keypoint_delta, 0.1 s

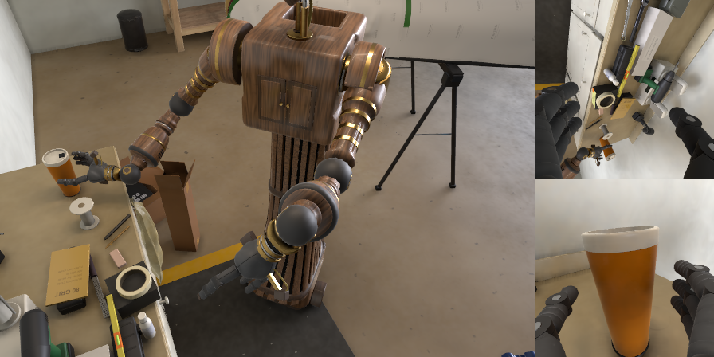R -736 1038 1087, -99 0 11, 11 1 99, 110, tips 0 -65 145, 23 63 147, 0 63 147, -23 63 147. L -82 764 443, -60 80 -7, -63 -52 -57, 104, tips 0 62 145, 23 -60 147, 0 -60 147, -23 -59 147. Camera 1165, 0 70 71, 100 -1 0

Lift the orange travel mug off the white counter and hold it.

R480507503499500495500500504t500499500i500500500m500500500r500500500 L500499500498496496503502502t500500500i500500501m500500500r500500500
